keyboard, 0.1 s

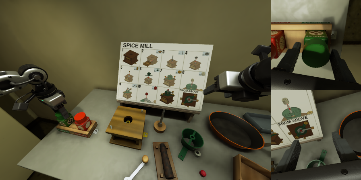R 305 205 267, 14 78 61, 97 1 -23, 61. L -355 346 288, 0 100 0, -91 0 42, 57. Base. Camera 1272, 0 58 81, 100 0 0

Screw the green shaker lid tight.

L> q10
